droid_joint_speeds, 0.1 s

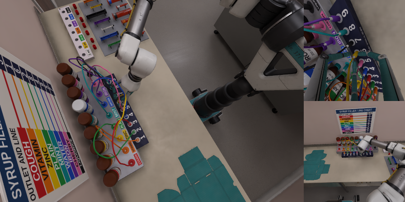R joints 96 56 -105 101 -113 57 111, 638 -245 77, 50 2 -87, -47 84 -25, 29, tips 0 -21 199, 18 10 199, -19 11 199. Torso joints 390. Base. Camera 624 -16 784, -18 -20 -96, -88 48 7

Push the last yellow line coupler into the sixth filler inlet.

[0.03, 0.08, 0.01, 0.13, -0.02, 0.05, 0.04, 0.82, 0.000, 0.000, 0.000, 0.000, 0.000, 0.000, 0.000, 0.000, 0.000, 0.000, 0.000, 0.000, 0.00]
